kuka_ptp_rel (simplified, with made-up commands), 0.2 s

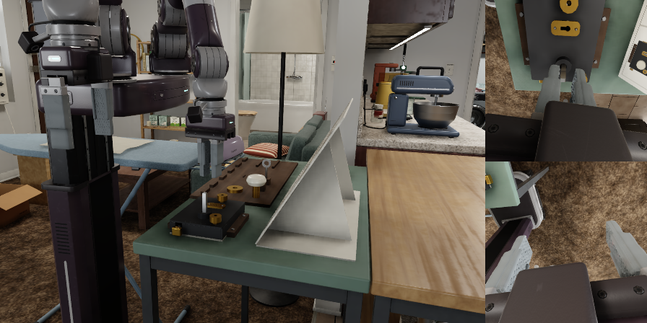R joints 66 12 21 117 1 31 -67, 189 -478 248, 1 1 -100, 0 -100 -1, 94. L joints -59 60 -4 89 0 34 135, 307 -218 128, 0 0 -100, 97 -23 0, 18. Torso joints 872. Base. Camera 532 -983 352, -19 95 -25, 98 20 1

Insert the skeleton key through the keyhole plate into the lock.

R: PTP_REL {A1 0.05, A2 0.02, A3 0.00, A4 -0.02, A5 0.02, A6 0.00, A7 -0.07}
L: PTP_REL {A1 4.51, A2 -5.09, A3 2.73, A4 7.75, A5 -0.25, A6 -5.09, A7 -16.92}
